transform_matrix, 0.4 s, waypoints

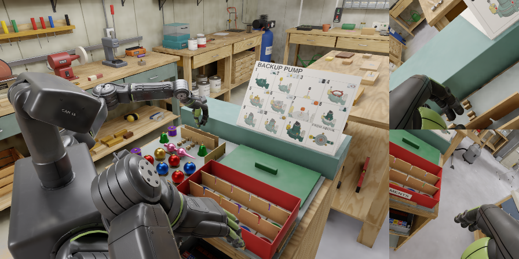R 218 -258 1124, 0 0 -100, 100 0 0, 96, tips 15 -12 123, 21 106 124, 4 106 125, -13 107 122, -28 104 102. L 603 401 969, 0 0 -100, -93 -36 0, 12, tips 15 -33 124, 24 -60 125, 7 -60 125, -10 -41 66, -21 -39 59. Base. Camera 72 -526 1531, 41 77 -48, 87 -49 -3
right matrix: 0.000 1.000 -0.002 0.218 1.000 0.000 -0.001 -0.258 -0.001 -0.002 -1.000 1.124; gripper: 0.096; thumb: 0.015 -0.012 0.123; index: 0.021 0.106 0.124; middle: 0.004 0.106 0.125; ring: -0.013 0.107 0.122; little: -0.028 0.104 0.102
left matrix: 0.359 -0.933 -0.003 0.603 -0.933 -0.359 0.000 0.401 -0.001 0.003 -1.000 0.969; gripper: 0.012; thumb: 0.015 -0.033 0.124; index: 0.024 -0.060 0.125; middle: 0.007 -0.060 0.125; ring: -0.010 -0.041 0.066; little: -0.021 -0.039 0.059
base: 0.000 0.000 0.000

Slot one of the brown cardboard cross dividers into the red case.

right matrix: 0.000 1.000 -0.001 0.218 1.000 0.000 0.000 -0.258 0.000 -0.001 -1.000 1.124
left matrix: 0.359 -0.933 -0.002 0.602 -0.933 -0.359 -0.001 0.401 0.000 0.002 -1.000 0.932; gripper: 0.011; index: 0.024 -0.059 0.125; ring: -0.010 -0.041 0.065
